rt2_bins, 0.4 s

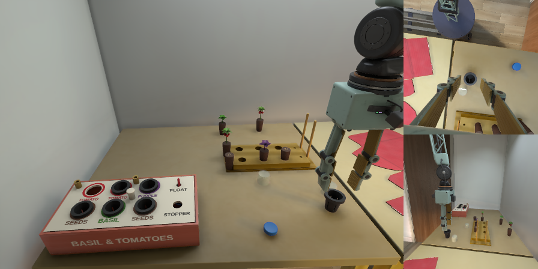R 266 -542 103, 1 0 -100, 100 0 1, 64. Base. Camera 606 -109 487, 1 -88 -48, -100 1 -4

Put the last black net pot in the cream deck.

0 127 128 121 128 128 128 162 128 128 128
